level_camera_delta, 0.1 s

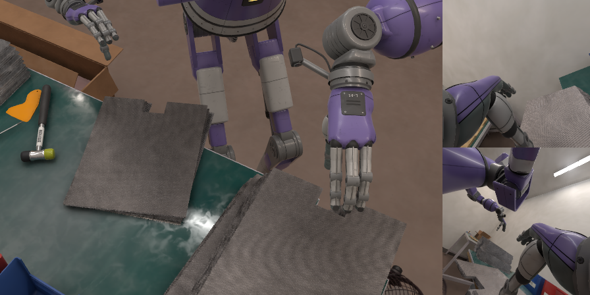R -266 790 931, 49 53 -69, 31 -85 -43, 96, tips 15 -12 123, 21 106 124, 3 106 126, -12 106 122. L 165 634 438, -3 91 -42, 6 42 90, 96, tips 15 12 123, 21 -106 124, 4 -106 125, -13 -107 122. Camera 924, -1 78 62, 100 1 0

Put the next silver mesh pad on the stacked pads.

done
